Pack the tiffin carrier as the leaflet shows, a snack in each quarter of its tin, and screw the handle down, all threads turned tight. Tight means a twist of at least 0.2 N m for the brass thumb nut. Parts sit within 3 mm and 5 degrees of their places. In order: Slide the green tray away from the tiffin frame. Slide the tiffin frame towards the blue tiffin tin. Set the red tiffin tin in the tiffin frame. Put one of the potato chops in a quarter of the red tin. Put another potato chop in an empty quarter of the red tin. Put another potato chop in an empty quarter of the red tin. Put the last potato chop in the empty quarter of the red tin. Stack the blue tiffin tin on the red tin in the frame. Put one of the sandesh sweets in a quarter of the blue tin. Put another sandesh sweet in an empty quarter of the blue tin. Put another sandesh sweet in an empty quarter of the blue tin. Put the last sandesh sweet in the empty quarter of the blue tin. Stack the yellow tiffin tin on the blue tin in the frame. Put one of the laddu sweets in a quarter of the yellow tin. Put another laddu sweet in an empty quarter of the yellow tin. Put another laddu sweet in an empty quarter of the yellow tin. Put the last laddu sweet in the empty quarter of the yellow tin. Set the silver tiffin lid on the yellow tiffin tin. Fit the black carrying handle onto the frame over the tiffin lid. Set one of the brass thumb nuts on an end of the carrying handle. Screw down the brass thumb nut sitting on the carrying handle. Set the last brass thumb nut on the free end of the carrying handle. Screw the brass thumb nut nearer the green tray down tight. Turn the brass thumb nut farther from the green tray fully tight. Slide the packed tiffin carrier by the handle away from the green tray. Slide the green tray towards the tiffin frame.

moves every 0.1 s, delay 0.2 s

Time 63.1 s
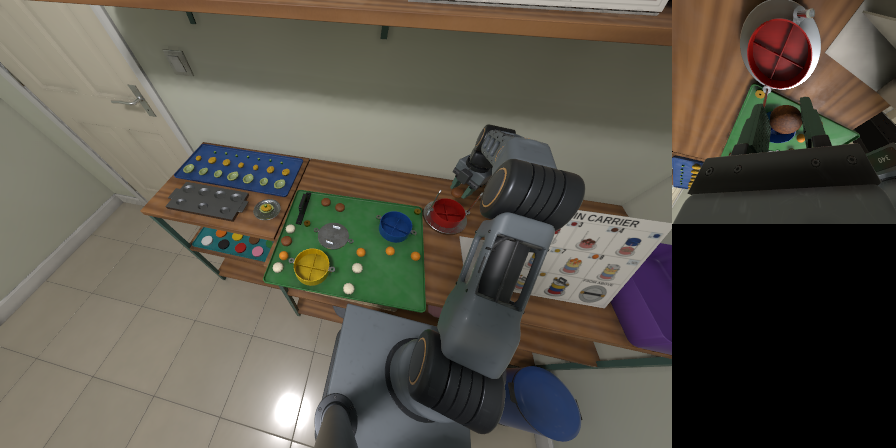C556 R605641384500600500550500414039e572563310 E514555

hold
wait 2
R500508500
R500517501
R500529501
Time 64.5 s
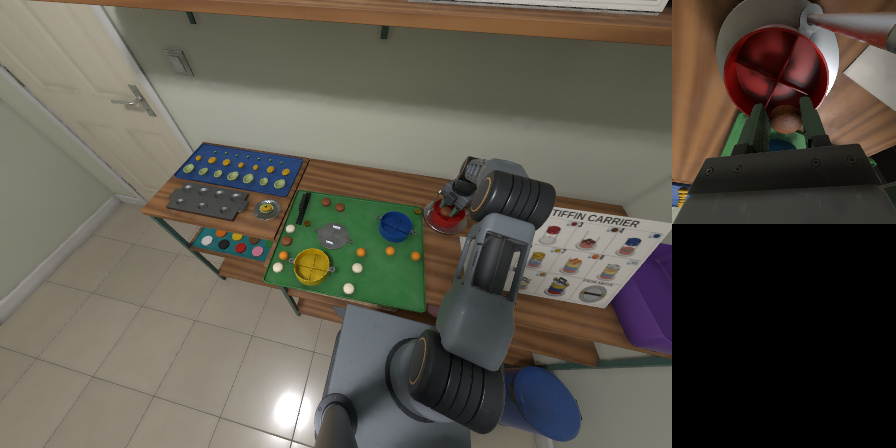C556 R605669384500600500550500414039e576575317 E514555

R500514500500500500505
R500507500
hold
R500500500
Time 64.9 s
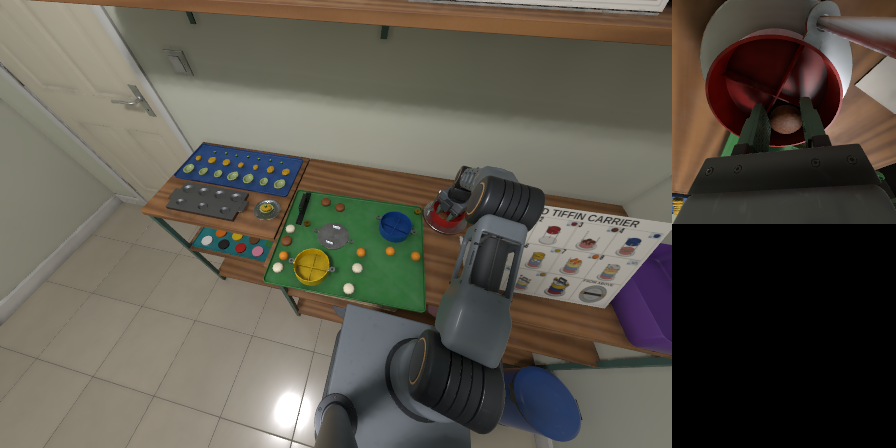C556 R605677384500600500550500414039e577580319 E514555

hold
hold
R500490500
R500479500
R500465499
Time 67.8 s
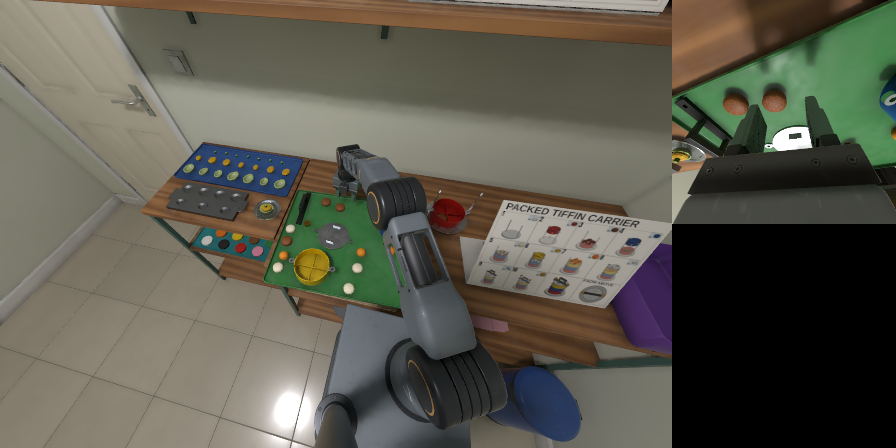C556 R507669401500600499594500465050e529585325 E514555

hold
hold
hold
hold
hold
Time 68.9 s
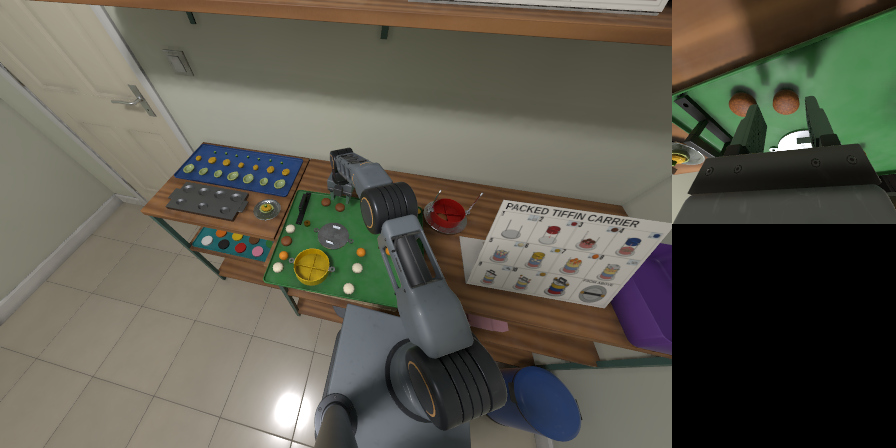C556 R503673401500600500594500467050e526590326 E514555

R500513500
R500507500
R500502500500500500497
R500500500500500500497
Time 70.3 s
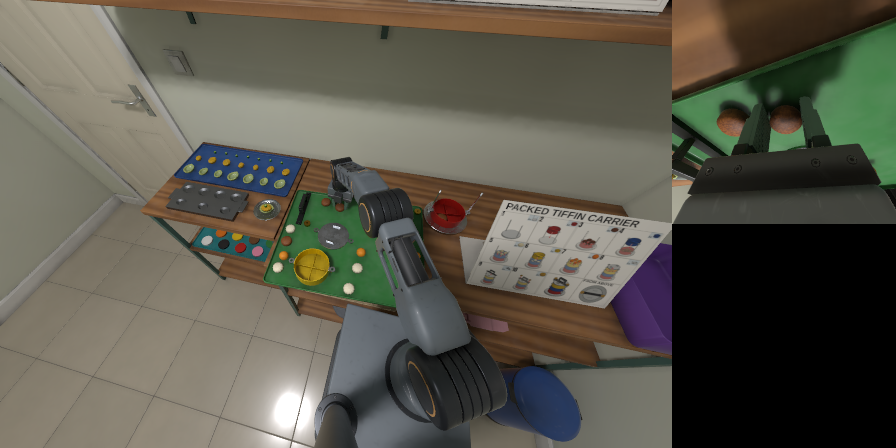C556 R503682401500600500594499467038e526596327 E514555

R507486499500498501500
R508491499500495500500
R512492499500491500500
R518490498500486500500
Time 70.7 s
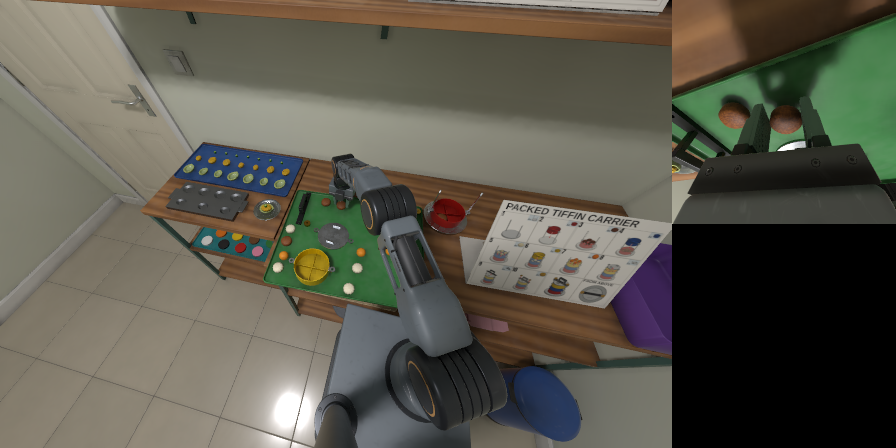C556 R505677401500600500595500468038e527592327 E514555

R533483497500478500500
R547478496500470499500
R556473495500465499500
R559471494499462499500
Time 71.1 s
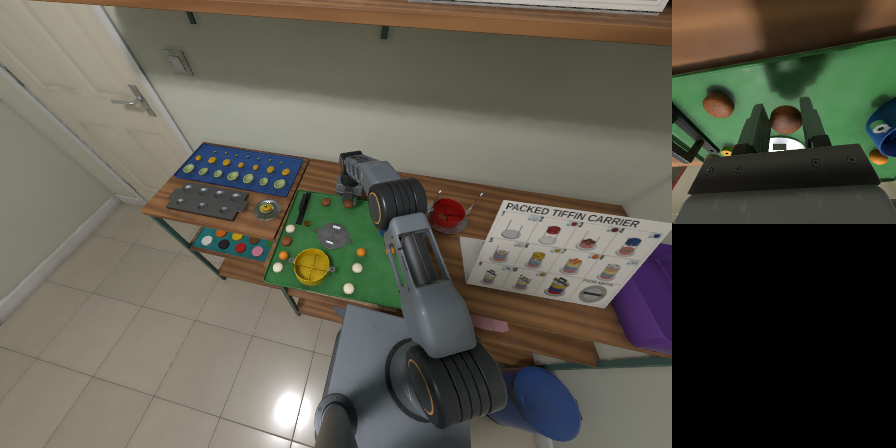C556 R513673400500600500599500489038e531585325 E514555

R559471494499461500500
R558472494500462500500
R553474494500466499500
R546477495500470499500
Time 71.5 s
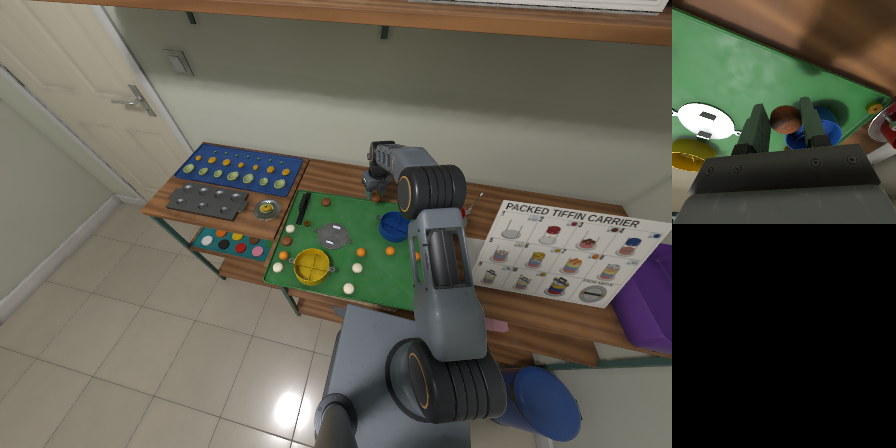C556 R538661398500600500591500542038e543573322 E514555

R535483497499474499500
R527487498499477499500
R523488498500476499500
R525487497500476500500
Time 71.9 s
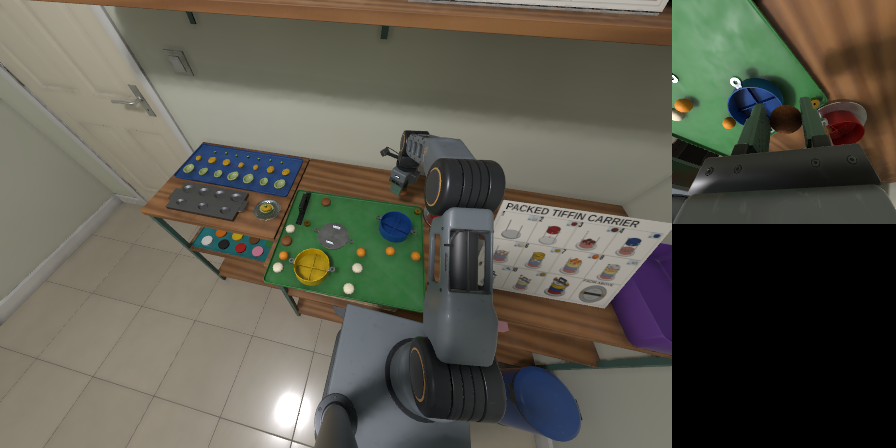C556 R557651396500600500563500577038e552567318 E514555

R534484496500480500500
R542480496500484499500
R545480496500482499500
R542485496500479500500
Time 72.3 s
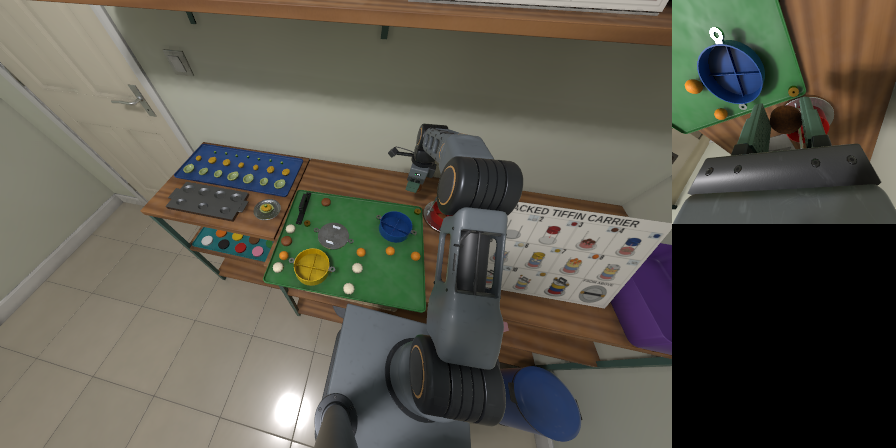C556 R569646395500600500535500594038e557565316 E514555

R533493497500482500500
R527499497500485499500
R532502497499478499500
R542503496499469500500
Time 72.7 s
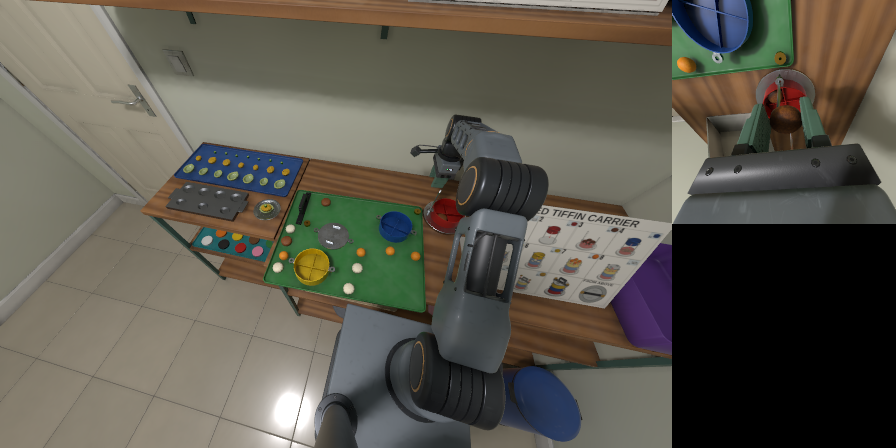C556 R586639394500600500509500600038e565565315 E514555

R548504495500467500500
R544504496500471499500
R532503497500479499500
R519502498500487500500
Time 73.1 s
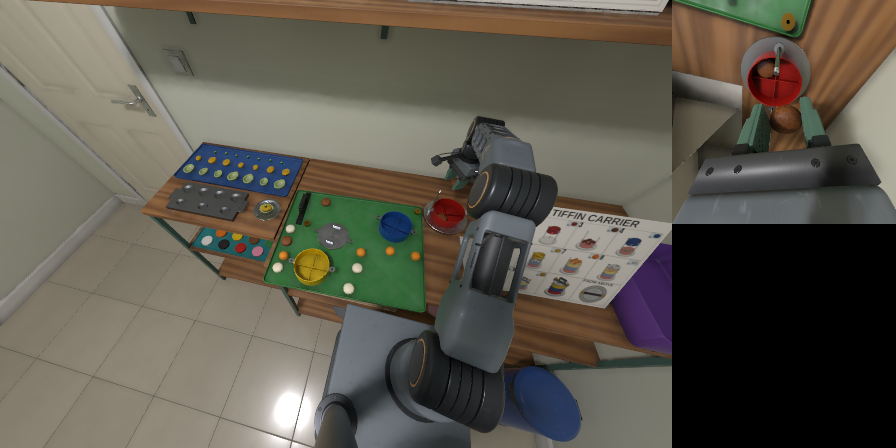C556 R603641392500600500470500595038e572570315 E514555

R509500499500494500500
hold
hold
hold
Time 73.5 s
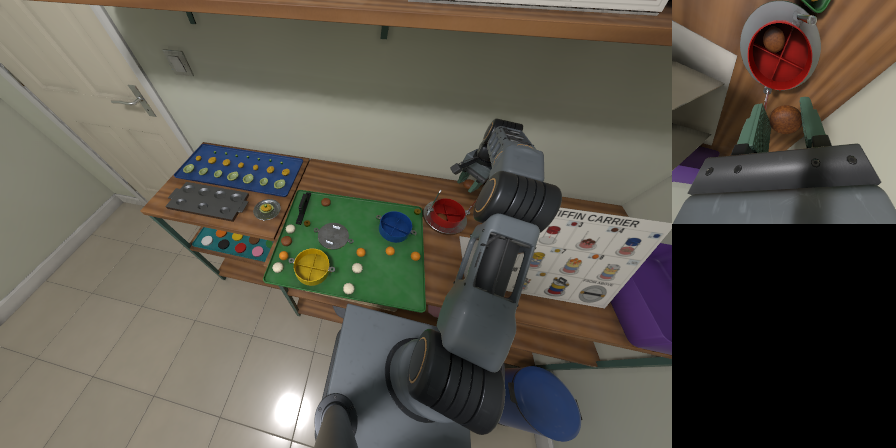C556 R613641391500600500450500586038e577574316 E514555

hold
R500508500
R500518500
R500530500
R499537500
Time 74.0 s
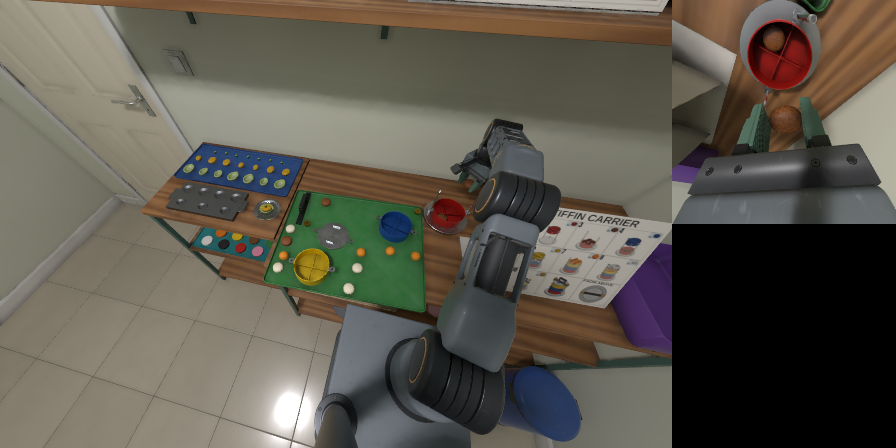C556 R613642391500600500450500586038e577575316 E514555

R499541500
R500541500
R501537500
R501533500
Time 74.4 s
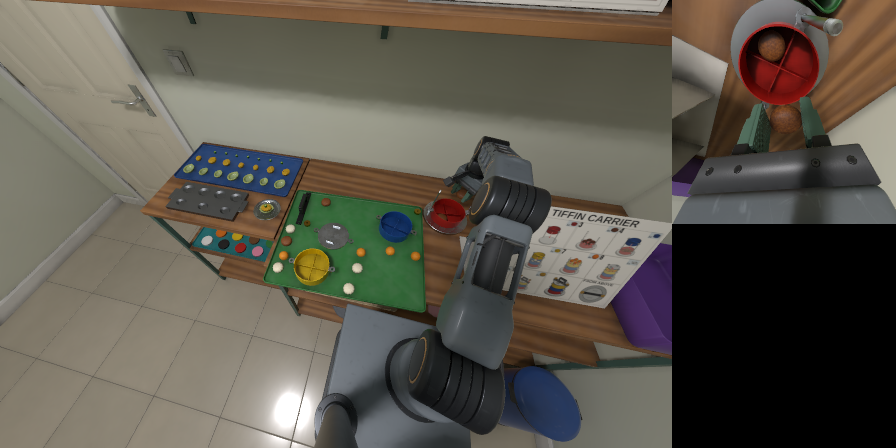C556 R612657391500600500450500586038e578580318 E514555

R500528500
R500523501
R500518500
R500513500500500500505
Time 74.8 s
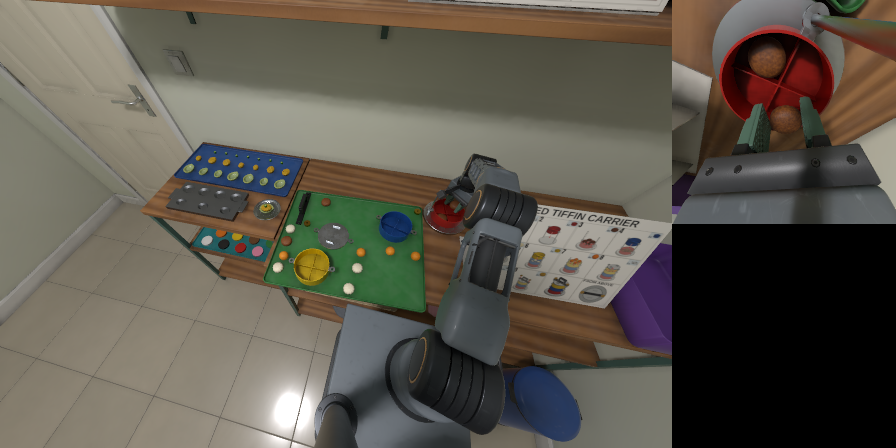C556 R612672391500600500450500586038e580587321 E514555

R500507500
R500503500
hold
hold
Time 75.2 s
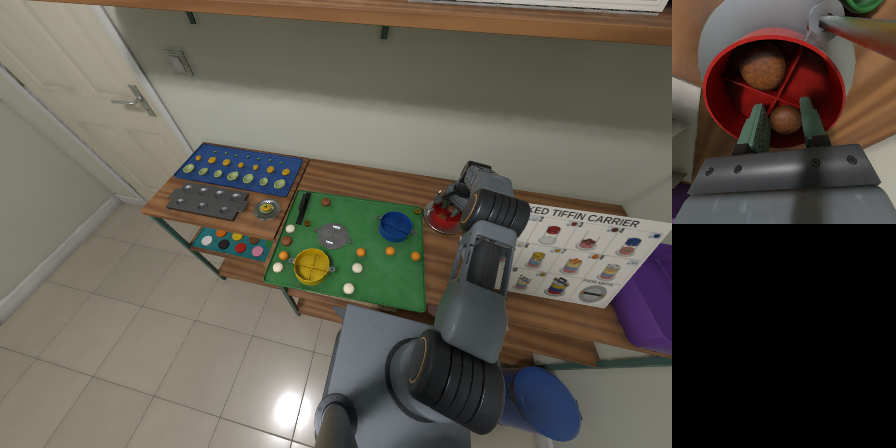C556 R612678391500600500450500586038e580591322 E514555

hold
R500490500
R500478500
R500464500
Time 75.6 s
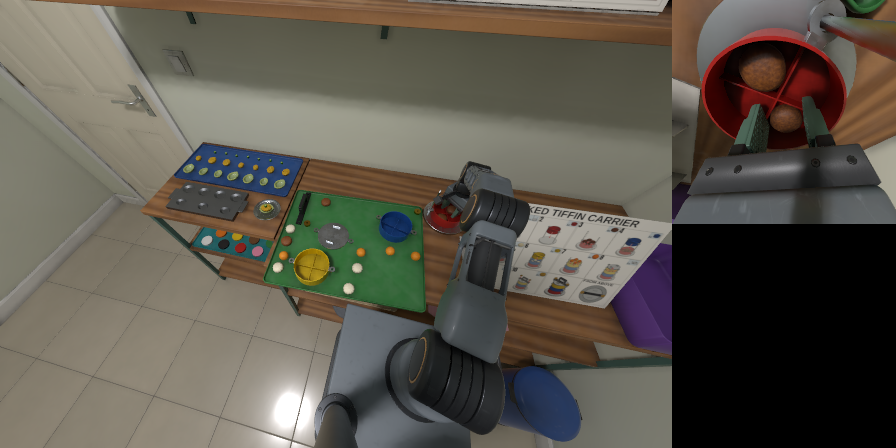C556 R612678391500600500450500586043e580591322 E514555

R497455500
R486452501500504500500
R474454502500508500506
R463459503500513500500
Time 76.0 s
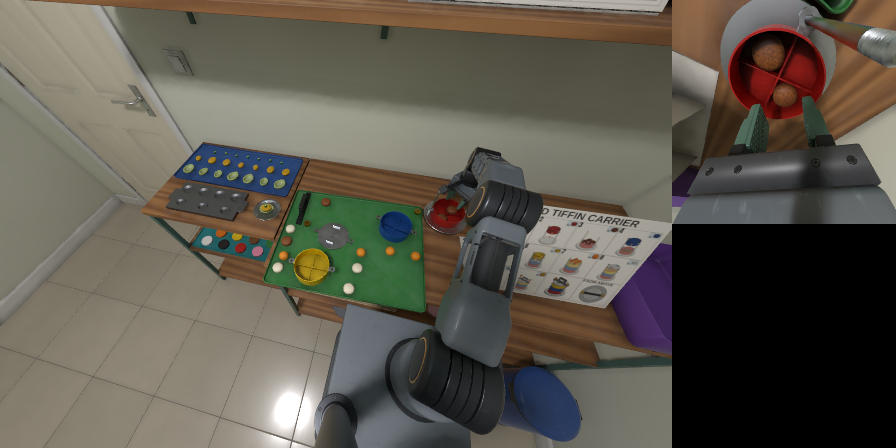C556 R611662391500600500450500587043e579583319 E514555

R459465504500516500500
R461474504500513501500
R464484503500509501500
R461495504500509501500
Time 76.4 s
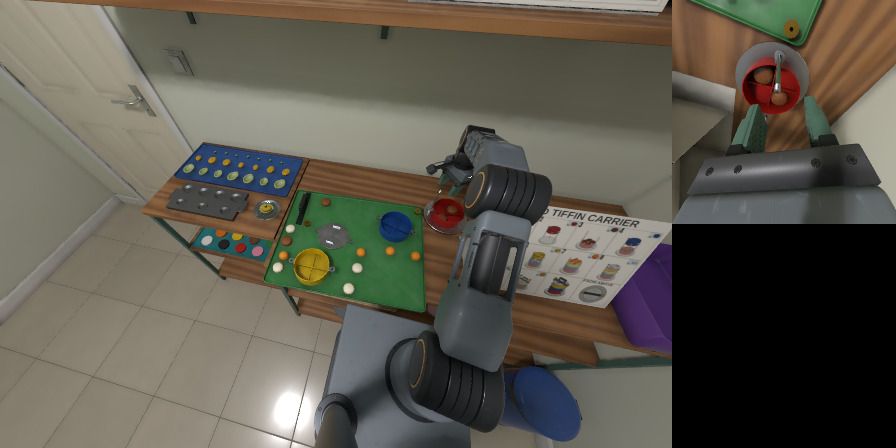C556 R596645393501600500468500595049e571570316 E514555

R456503505500509500500
R456509505500511500500
R459511504500513500500
R453513505500518501500
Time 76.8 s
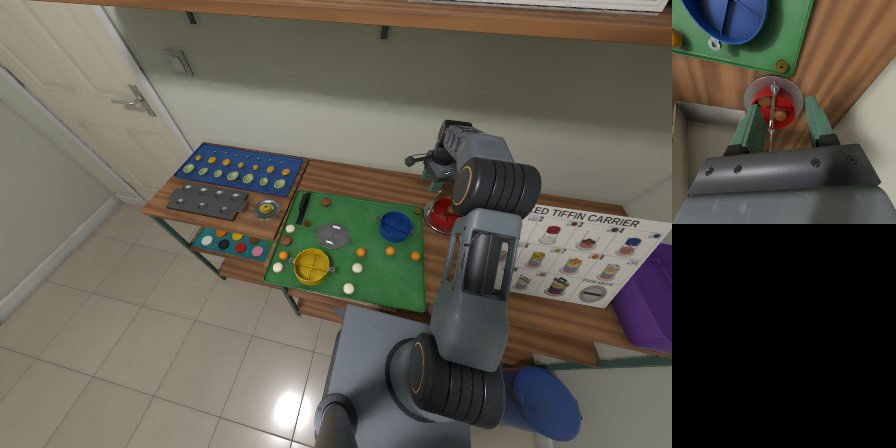C556 R579644394500600500481500598049e563566315 E514555

R444517506500522501500
R438519507500523501500
R436520506500522500500
R435519506500521500500
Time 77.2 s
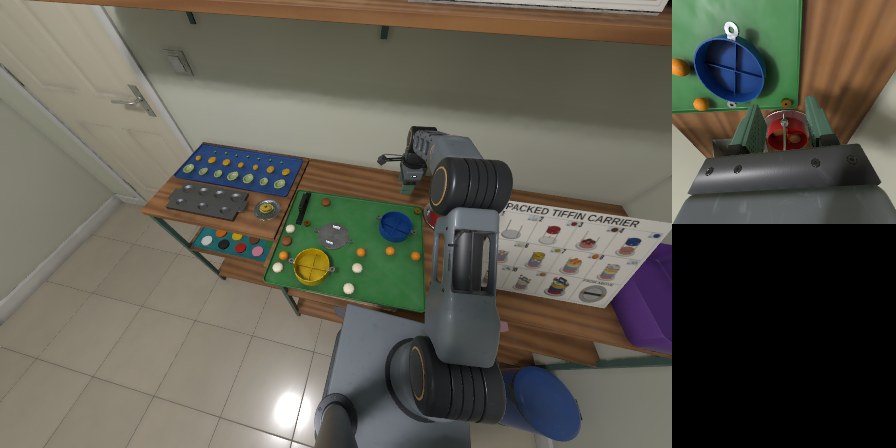C556 R557650396500600500509500600049e554566318 E514555

R435519507501521501500
R435519507501521501500
R436519507500521501500
R435519507500521501500
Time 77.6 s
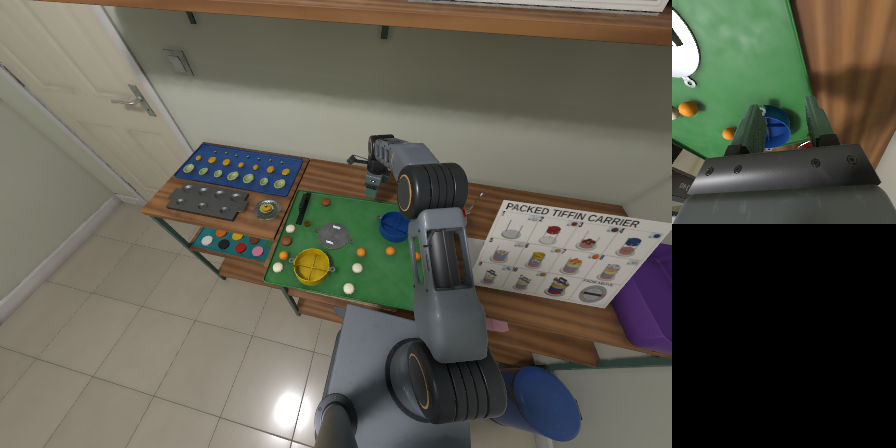C556 R530658399500600500539500592049e541572321 E514555

R437519506500521501500
R444517505500519501500
R453514505500516500500
R467510504500511500500
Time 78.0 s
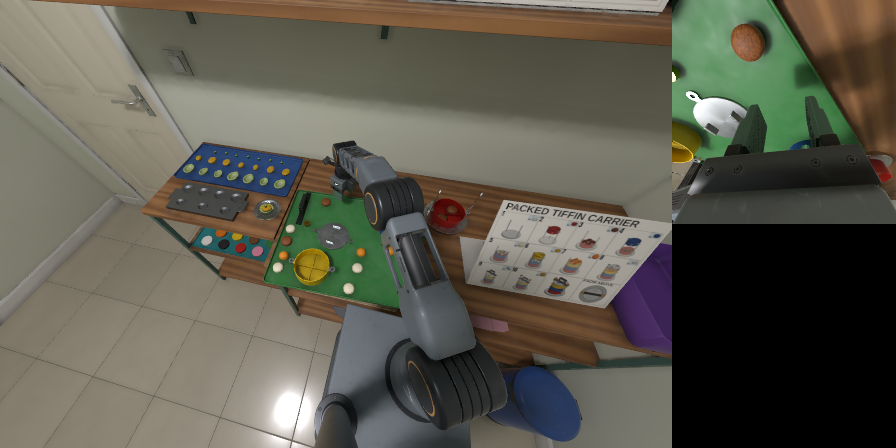C556 R502666401500600500565500576049e527585325 E514555

R480506502501507501500
R491502501
hold
hold
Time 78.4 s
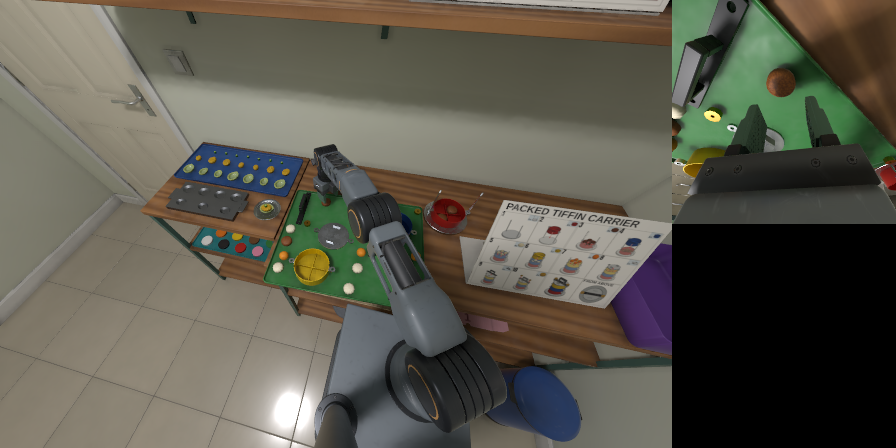C556 R490670402500600500576500565049e520598326 E514555

hold
R501500500
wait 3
R500507500
R501514500
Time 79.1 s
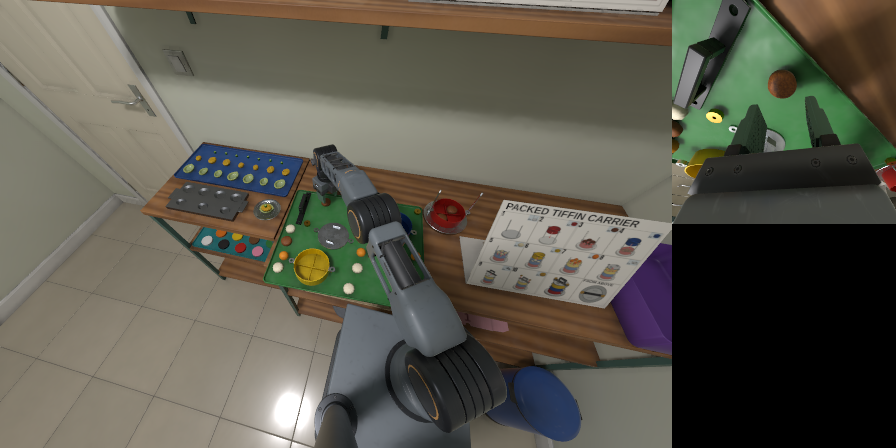C556 R490670402500600500576500565049e520599326 E514555

R501521500
R500521500500500500497
R500519500
R500513500
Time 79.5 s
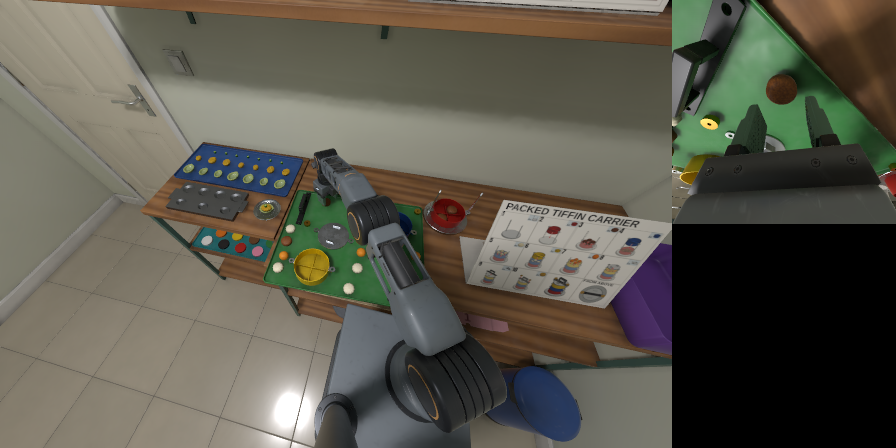C556 R490675402500600500576500565049e520602326 E514555

R500507500
R500503500500500500497
R500500500500500500497
R500500500500500500497
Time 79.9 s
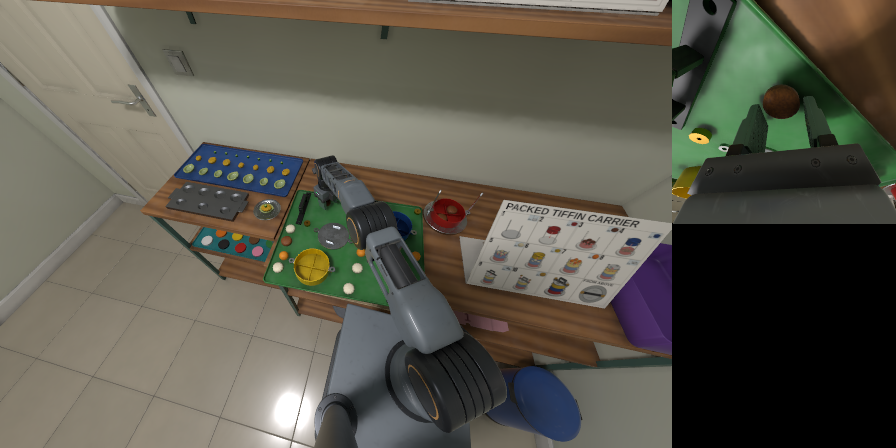C556 R490682402500600500576500565046e519607326 E514555

R500500500500500500497
R500500500500500500497
R500499500500500500497
hold
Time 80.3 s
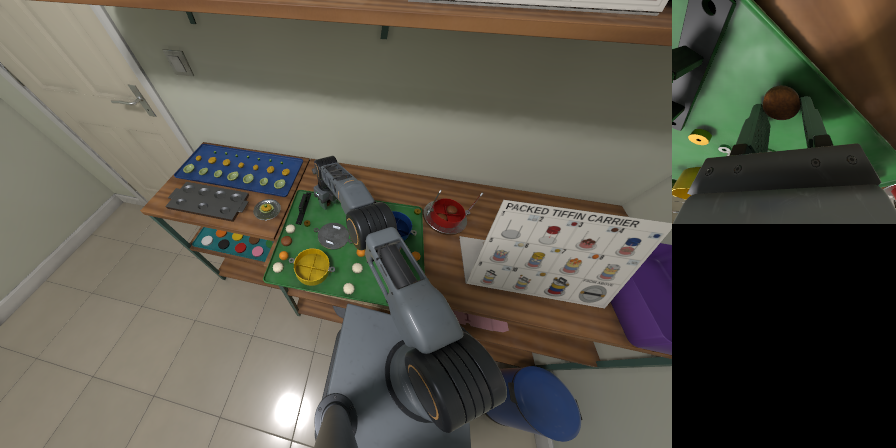C556 R490682402500600500576500565040e519608326 E514555

R500500500500500500497
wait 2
R504492500
R508484499500500500497
R517482498
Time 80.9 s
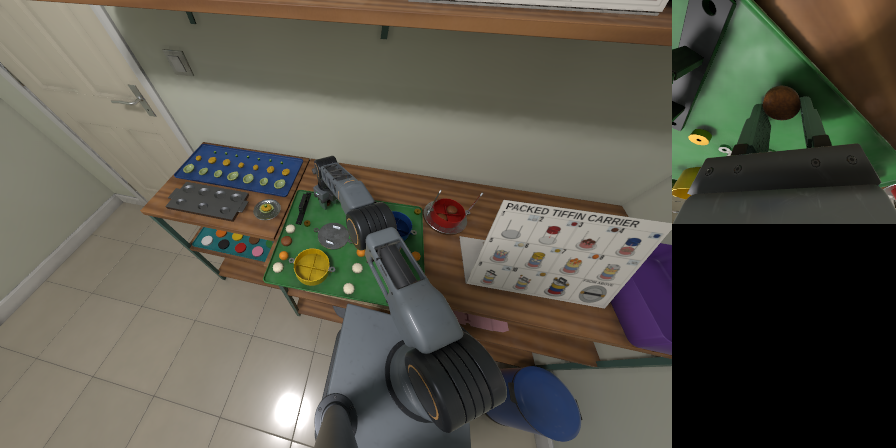C556 R490682402500600500576500566039e519608326 E514555

R528485497
R544482496500499500500
R557477495500498500500
R563475494
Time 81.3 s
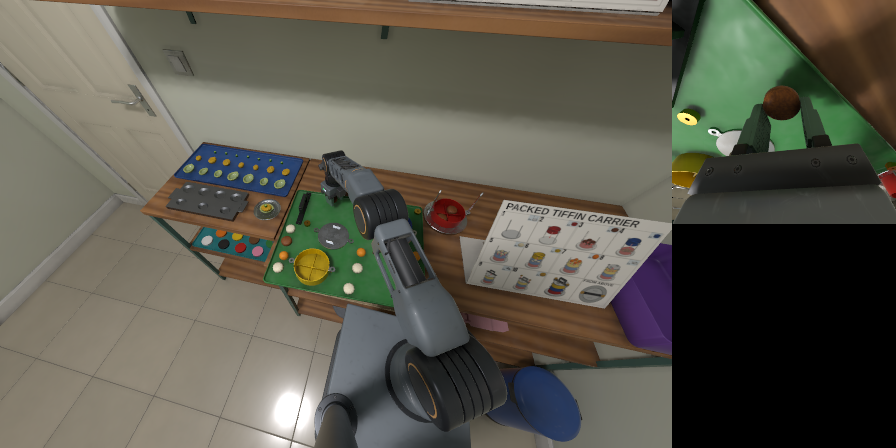C556 R499675401500600500576500566039e523596326 E514555

R564475493499498499500
R564475493
R564475494500499500500
R565475494500499500500
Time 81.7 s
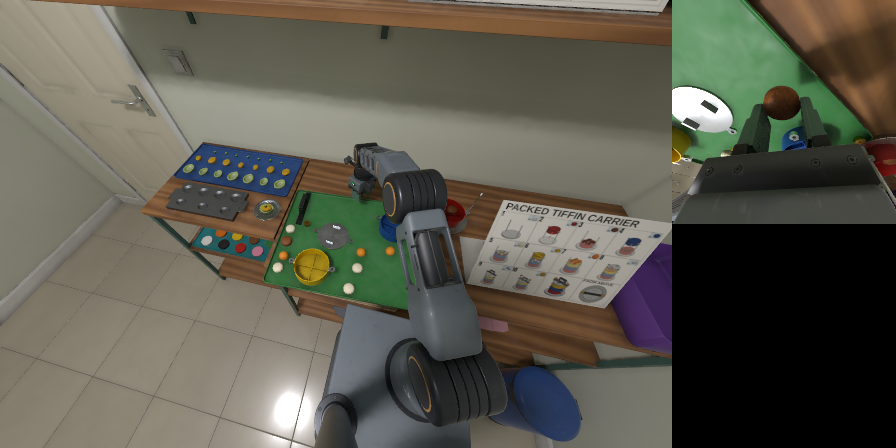C556 R525664399500600500574500568039e536578324 E514555

R565475494500498499500
R564476494
R564475493499498500500
R564475493499498500500
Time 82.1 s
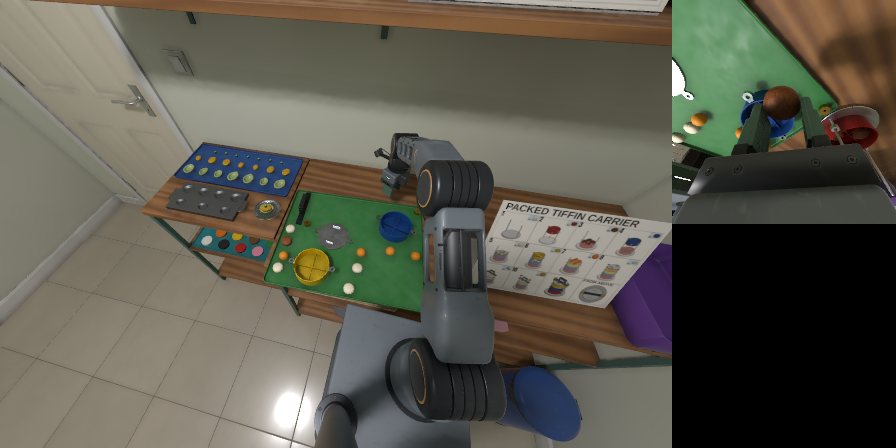C556 R553653397500600500572500569039e549569320 E514555

R564476494500498499500
R562478494
R560482494
R555492495500499500500
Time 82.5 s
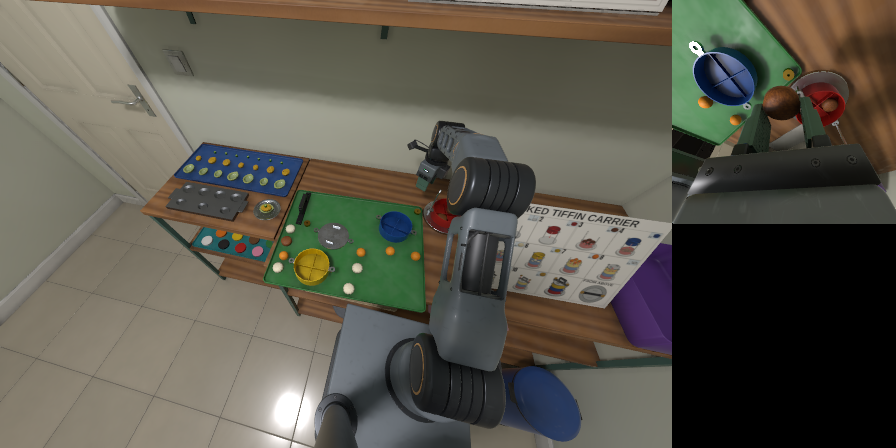C556 R580643394500600500570500571039e561566316 E514555

R548502496
R534505497
R521504497
R509502499
